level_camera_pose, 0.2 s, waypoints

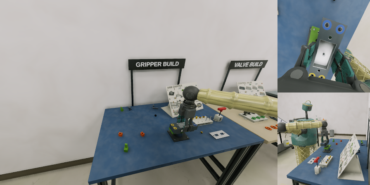R 295 440 478, 0 100 -1, 21 -1 -98, 56. Base. Camera 559, 0 39 92, 100 0 0
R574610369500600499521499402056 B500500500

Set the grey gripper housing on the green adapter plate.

R572610376500600499520499402046
